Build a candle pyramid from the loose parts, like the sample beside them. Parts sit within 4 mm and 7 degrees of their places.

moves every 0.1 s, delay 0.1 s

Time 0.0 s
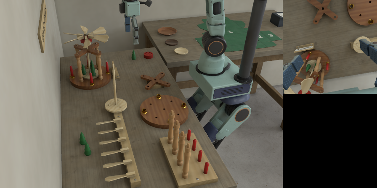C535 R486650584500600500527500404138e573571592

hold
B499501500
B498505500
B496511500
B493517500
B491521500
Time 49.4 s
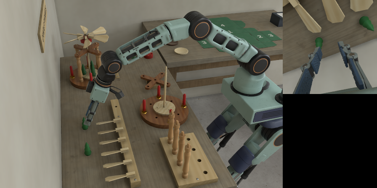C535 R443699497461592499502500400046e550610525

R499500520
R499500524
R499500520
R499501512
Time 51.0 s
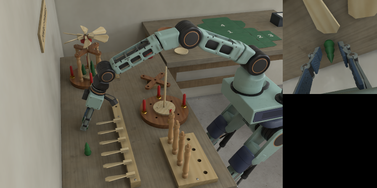C535 R435715506461592499502500400046e542620529

R500500500500500500460
R500500500500500500460
R500500500500500500460
R500500500500500500462
hold
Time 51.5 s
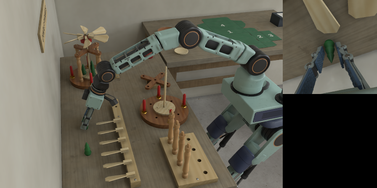C535 R435715506461592499502500400026e542620529

hold
hold
hold
R501489500500503500500
R504476502500508500500
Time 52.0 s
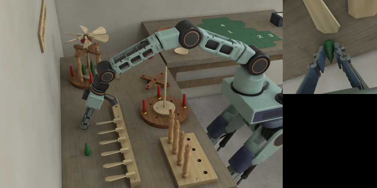C535 R435715506461592499502500400023e542620529

R516465505500516500500
R528462509500525500500
R538466512500531500500
R544474515500534500500
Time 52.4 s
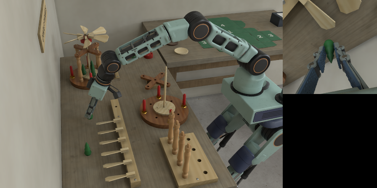C535 R446698510462592512468499405023e553606522

R545482515501535499500
R545486515501535499500
R544488514500535499500
R543488514500535499500
